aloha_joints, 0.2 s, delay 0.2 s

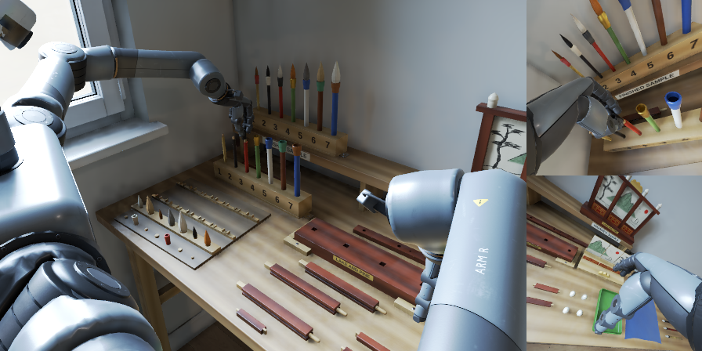R joints 40 93 -31 112 -103 63 -144, 538 -279 263, 0 0 -100, 100 0 0, 96, tips 17 -13 122, 29 106 123, 6 107 125, -18 107 121. L joints 70 92 -83 73 -94 41 -143, 631 529 197, 7 -2 -100, -86 -51 -5, 10, tips 17 -32 123, 24 -56 124, 6 -62 125, -14 -43 56. Torso joints 648. Base. Camera 113 -542 711, 41 77 -49, 87 -49 -5
[1.215, 1.604, -1.454, 1.273, -1.649, 0.714, -2.492, 0.11, 0.017, -0.032, 0.123, 0.024, -0.056, 0.124, 0.006, -0.062, 0.125, -0.014, -0.043, 0.056, 0.696, 1.617, -0.542, 1.954, -1.794, 1.103, -2.510, 1.00, 0.017, -0.013, 0.122, 0.029, 0.106, 0.123, 0.006, 0.107, 0.125, -0.018, 0.107, 0.121, 0.648, 0.000, 0.000, 0.000]

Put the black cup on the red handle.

[1.214, 1.603, -1.455, 1.276, -1.653, 0.712, -2.486, 0.22, 0.017, -0.027, 0.123, 0.026, -0.065, 0.124, 0.006, -0.066, 0.125, -0.014, -0.041, 0.062, 0.696, 1.617, -0.542, 1.954, -1.794, 1.103, -2.510, 1.00, 0.017, -0.013, 0.122, 0.029, 0.106, 0.124, 0.006, 0.107, 0.125, -0.018, 0.107, 0.121, 0.648, 0.000, 0.000, 0.000]
